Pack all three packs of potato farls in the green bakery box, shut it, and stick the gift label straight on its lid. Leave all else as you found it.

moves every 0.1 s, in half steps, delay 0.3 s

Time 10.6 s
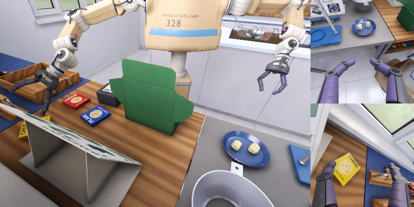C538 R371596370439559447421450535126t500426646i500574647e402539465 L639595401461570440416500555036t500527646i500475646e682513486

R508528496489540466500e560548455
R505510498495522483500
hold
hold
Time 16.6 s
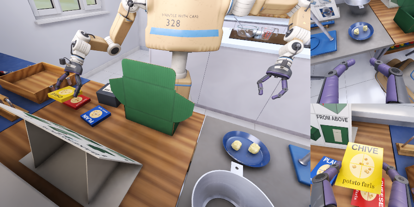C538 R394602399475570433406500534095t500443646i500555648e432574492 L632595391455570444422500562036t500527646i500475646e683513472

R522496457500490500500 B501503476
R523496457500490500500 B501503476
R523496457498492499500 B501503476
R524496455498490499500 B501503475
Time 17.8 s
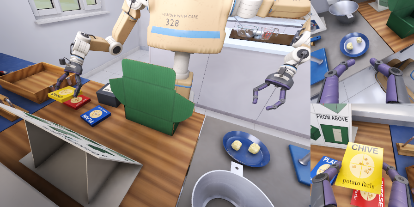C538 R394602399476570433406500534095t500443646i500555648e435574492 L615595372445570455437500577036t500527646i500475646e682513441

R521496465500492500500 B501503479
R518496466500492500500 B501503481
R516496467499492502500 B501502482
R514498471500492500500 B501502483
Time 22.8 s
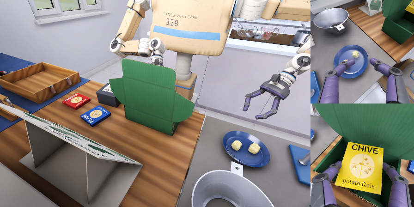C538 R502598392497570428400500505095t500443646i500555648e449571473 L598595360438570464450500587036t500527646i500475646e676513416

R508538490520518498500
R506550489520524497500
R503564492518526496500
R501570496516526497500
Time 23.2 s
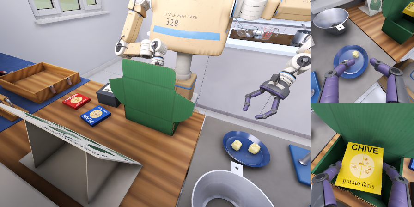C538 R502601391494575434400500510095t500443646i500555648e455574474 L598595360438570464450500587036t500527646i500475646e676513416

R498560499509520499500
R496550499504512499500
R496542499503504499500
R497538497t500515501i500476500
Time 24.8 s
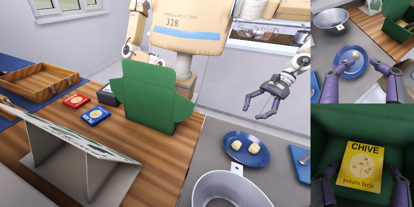C538 R502625388483584448405500531116t500433646i500566647e466576469 L598595360438570464450500587036t500527646i500475646e676513416

R500470506
R500442511497500501500
R500422519489494502500
R495416526482486504500t500494500i500506500
R487422531475482506500t500492500i500508500
R474434531474482508500
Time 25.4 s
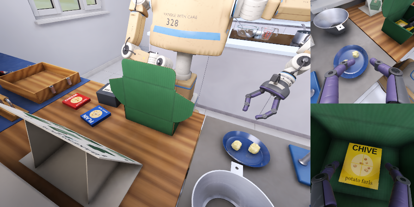C538 R502620389483583447405500531115t500434646i500566647e465575469 L598595360438570464450500587036t500527646i500475646e676513416

R443448529481486506500
R418466522491492501500
R407478518494494500500
R408484514494496500500
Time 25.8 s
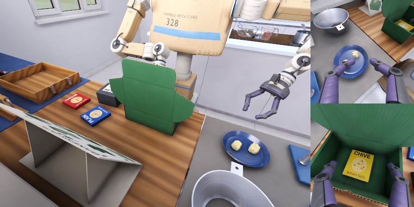C538 R500603394487573432402500520126t500426646i500573646e449567467 L598595360438570464450500587036t500527646i500475646e676513416

R416486511494496500500
R427490508493498502500
R428492506493498502500e599552573
R418492509495500502500e611542541
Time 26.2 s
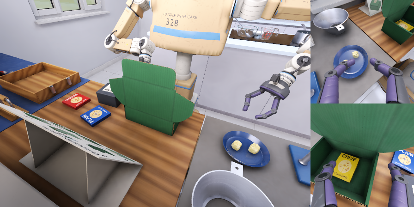C538 R482598398490569428401501515126t500426646i500574647e440571486 L598595360438570464450500587036t500527646i500475646e676513416

R400502524497504501500e582526514
R391504532497510501500e527508503
R393506532502520501500e490498509
R395508533504528499500e481494517
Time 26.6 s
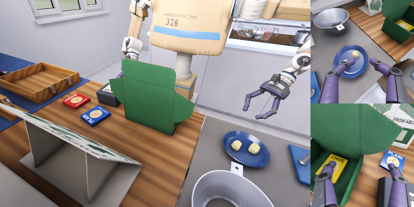C538 R467597399491566425401501513126t500426646i500574647e461583503 L598595360438570464450500587036t500527646i500475646e676513416

R399508534503532499500e484494522
R403510536502532501500e485496524
R400512537502534501500e483494524
R398514536502532501500e480492521
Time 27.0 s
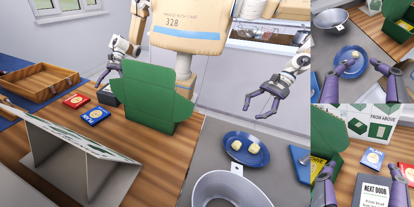C538 R444598405482566427403501525126t500426646i500574647e463583506 L598595360438570464450500587036t500527646i500475646e676513416

R398516536504530499500e476490515
R401516533507522498500
R409518529512506496500
R416522528518492491500
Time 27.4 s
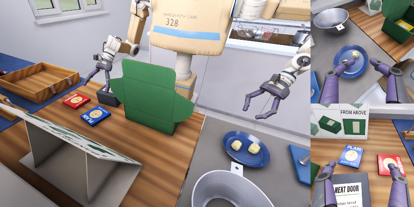C538 R423602412467567434411501546126t500426646i500574647e459583511 L598595360438570464450500587036t500527646i500475646e676513416

R425522527519488490500
R437518522516490491500e438468472
R461510514e456478487
Re483492494
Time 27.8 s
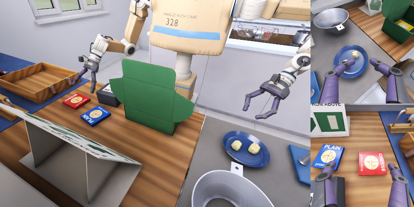C538 R404606419465573442414500552126t500426646i500574647e452580505 L598595360438570464450500587036t500527646i500475646e676513416

hold
hold
R501498503501500498500
hold
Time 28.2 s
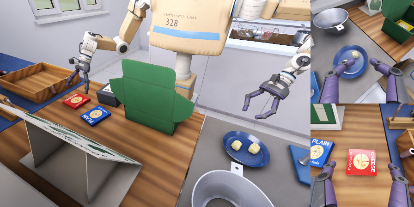C538 R395609421471579446412500548126t500426646i500574647e444576502 L598595360438570464450500587036t500527646i500475646e676513416

R497510497t500504501i500496501
R493532485t500507502i500490503
R490550480t500503501i500496501
R488556481t500509502i500486503
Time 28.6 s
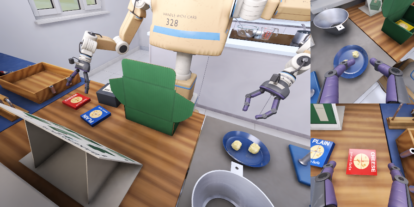C538 R396609421471579446412500548126t500426646i500574647e444576501 L598595360438570464450500587036t500527646i500475646e676513416

R489554488499500502500t500501500i500499500
R494548494t500508502i500489503
R498534499t500495498i500508497
R500516500i500507497
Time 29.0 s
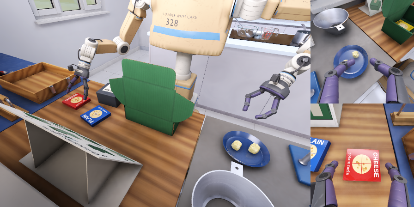C538 R394619417472579446412501547119t500431647i500567649e445576501 L598595360438570464450500587036t500527646i500475646e676513416

Ri500509496
Ri500505498
R499496502t500514500i500490500
Rt500515500i500488500
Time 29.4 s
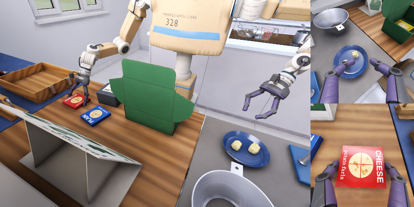C538 R393626416471579446412500547117t500432647i500566648e445577502 L598595360438570464450500587036t500527646i500475646e676513416

Ri500488500
Rt500498500i500499500
Rt500502502i500487503
Rt500511503i500474503
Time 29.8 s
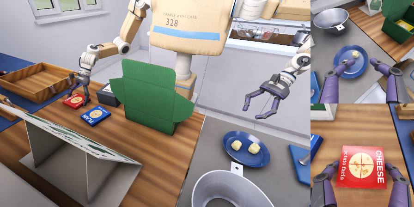C538 R393626416471579446412500547107t500439647i500563647e445577502 L598595360438570464450500587036t500527646i500475646e676513416

Rt500520502i500466501
Rt500521502i500470501
Rt500524500i500468499
hold
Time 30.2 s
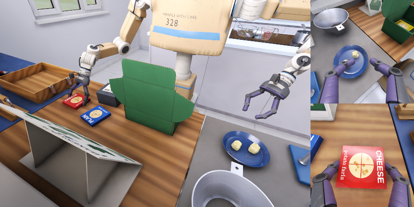C538 R393626416471579446412500548105t500438647i500560647e445577502 L598595360438570464450500587036t500527646i500475646e676513416

hold
Rt500522501i500466500
hold
R501482504
R502454505
R511428498495500502500
R526414481489500507500e505502491
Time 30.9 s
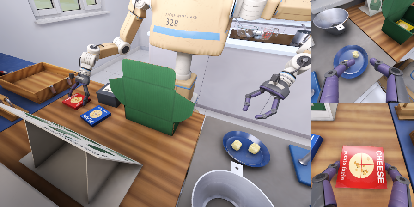C538 R393626416471579446412500548104t500440647i500560647e445577502 L598595360438570464450500587036t500527646i500475646e676513416

R540412463482500509500e517508493
R550422448474500512500e529514497
R560430443469502515500e540518514
R572440453467502516500
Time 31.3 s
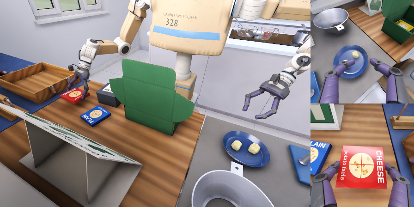C538 R395614415469576443412500548104t500440647i500560647e446577501 L598595360438570464450500587036t500527646i500475646e676513416

R583448476477502511500
R592462505495504502500
R595478525508506494500
R592490541513506492500
